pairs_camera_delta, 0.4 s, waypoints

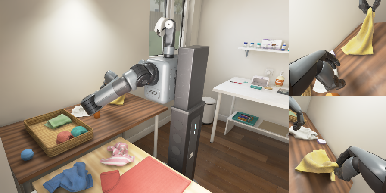R -159 -118 1617, -19 91 38, -96 -26 13, 0, tips 16 41 121, 24 56 124, 6 57 123, -13 53 121. L -289 7 1394, -2 93 36, 62 30 -73, 44, tips 17 -16 124, 26 -77 125, 6 -77 125, -15 -78 121. Base. Camera 1378, 2 -93 -36

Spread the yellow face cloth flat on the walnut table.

R: position x=+45 y=-12 z=+15 rotation rx=-1.0 ry=+8.1 rz=+0.3 thumb thumb_x=+1 thumb_y=+7 thumb_z=-3 index index_x=+0 index_y=-5 index_z=-2 middle middle_x=+0 middle_y=+0 middle_z=+0 ring ring_x=+0 ring_y=+1 ring_z=+0 | L: position x=+0 y=+0 z=+0 grip=-1 thumb thumb_x=+0 thumb_y=+1 thumb_z=+0 index index_x=+0 index_y=+0 index_z=+0 middle middle_x=+0 middle_y=+0 middle_z=+0 ring ring_x=+0 ring_y=-1 ring_z=+0 | base forward=+0 left=+0 turn_left=-0.1
